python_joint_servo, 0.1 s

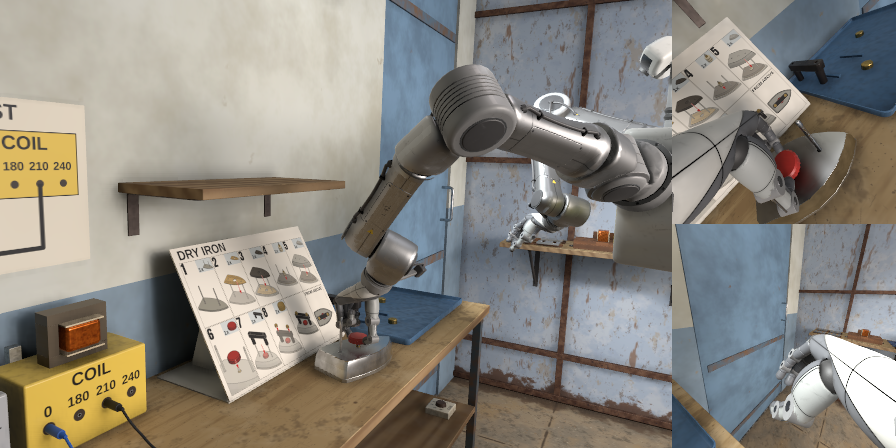R joints 111 29 -120 135 -130 102 19, 502 -147 200, 60 12 -79, 53 -80 28, 32, tips 15 27 134, 26 75 135, 7 75 136, -11 43 71. L joints 61 102 -100 107 -126 15 -127, 458 526 60, 0 -1 -100, -100 -4 0, 23, tips 15 -24 122, 17 -77 123, 7 -48 70, -11 -45 62. Torso joints 741. Base. Camera -299 1240 448, 75 -64 -13, -65 -76 3
right.servo_j([1.931, 0.498, -2.088, 2.359, -2.264, 1.784, 0.338])
right.gripper.move(0.032)
right.move_thumb(0.015, 0.027, 0.134)
right.move_index(0.026, 0.075, 0.135)
right.move_middle(0.007, 0.075, 0.136)
right.move_ring(-0.011, 0.043, 0.071)
left.servo_j([1.064, 1.789, -1.752, 1.871, -2.194, 0.256, -2.222])
left.gripper.move(0.023)
left.move_thumb(0.015, -0.024, 0.122)
left.move_index(0.017, -0.077, 0.123)
left.move_middle(0.007, -0.048, 0.070)
left.move_ring(-0.011, -0.045, 0.062)
torso.move(0.741)
base.move(0.000, 0.000, 0.000)

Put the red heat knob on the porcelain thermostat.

left.servo_j([1.040, 1.774, -1.732, 1.868, -2.245, 0.261, -2.171])
left.gripper.move(0.008)
left.move_thumb(0.015, -0.028, 0.121)
left.move_index(0.018, -0.072, 0.122)
left.move_ring(-0.011, -0.045, 0.063)
